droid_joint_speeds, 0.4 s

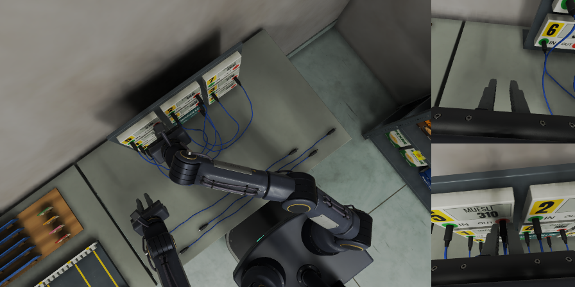R joints -37 60 14 29 -56 71 43, 678 107 275, 70 0 -72, 0 -100 0, 13. L joints 12 13 4 110 -42 13 21, 553 303 112, 70 0 -71, -1 -100 0, 22. Torso joints 446. Base. Camera 435 59 1260, 11 -6 -99, -60 -80 -2

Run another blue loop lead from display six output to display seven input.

[-0.01, -0.04, 0.00, 0.06, 0.00, 0.01, 0.03, 0.80, 0.00, 0.00, 0.00, 0.00, 0.00, 0.00, 0.00, 0.80, 0.000, -0.001, 0.000, 0.000]
